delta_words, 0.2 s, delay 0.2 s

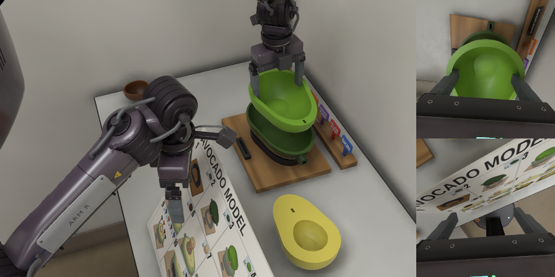R -82 712 571, 0 100 0, -5 0 -100, 110. L 129 781 931, 6 100 -6, 93 -3 36, 100. Base. Camera 955, -3 71 70, 100 5 0

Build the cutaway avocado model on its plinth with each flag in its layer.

R left 1 tipaway 0 L right 2 down 6 away 1 tipnear 1 cw 3 tipleft 2 open 10
